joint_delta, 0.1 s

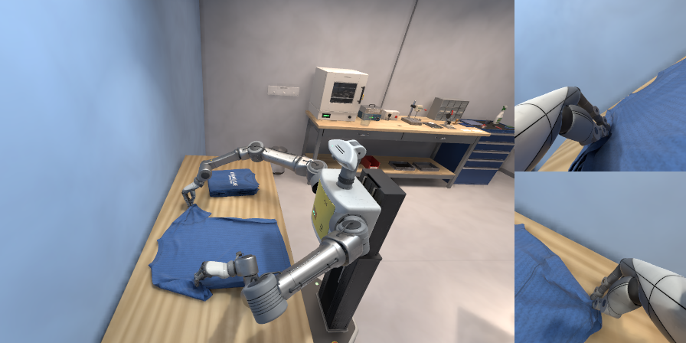R joints 78 57 -97 54 -72 36 -163, 801 -344 42, -8 15 -99, 99 -8 -9, 0, tips 18 47 134, 26 58 137, 3 49 134, -11 49 130. L joints 77 48 -121 113 -14 -86 136, 673 164 32, 64 6 -77, -77 -7 -64, 0, tips 18 -49 134, 26 -53 136, 4 -49 134, -11 -51 131. Torso joints 659. Base. Camera 518 813 963, -8 -86 -50, -100 6 7

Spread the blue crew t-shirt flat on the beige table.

R501501500502500501501500t504531484i493477490m502493496r500502501 L523548495509482582506500t504470484i493519490m502508495r500500500 T499 B500500500
